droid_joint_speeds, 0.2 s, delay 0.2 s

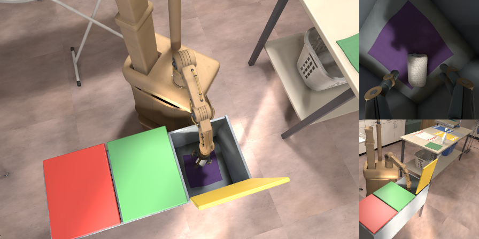R joints 42 101 55 -20 23 145, 309 -253 406, 1 -12 -99, -100 0 -1, 77, tips 0 -46 122, 10 45 123, -10 45 124. Torso joints 242. Camera 316 -516 1780, -16 29 -95, 88 47 0

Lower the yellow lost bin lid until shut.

[0.00, 0.04, -0.06, 0.00, 0.01, -0.01, 0.28, 0.000, 0.000, 0.000, 0.000, 0.000, 0.000, 0.000, 0.000, 0.000, 0.101]
